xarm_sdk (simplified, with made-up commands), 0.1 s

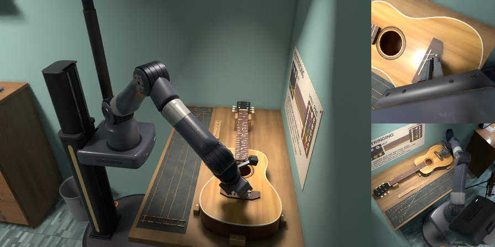R 602 -287 101, 35 32 -88, 67 -74 0, 7. Base. Camera 569 -975 816, -18 82 -54, 98 19 -4
arm.set_servo_cartesian([601.9, -287.4, 101.4, 180.0, -28.0, 42.2])
arm.set_gripper_position(55)
base.move(0.0, 0.0, 0.0)

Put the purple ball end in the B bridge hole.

arm.set_servo_cartesian([601.9, -287.3, 102.0, 179.8, -28.1, 42.2])
arm.set_gripper_position(120)
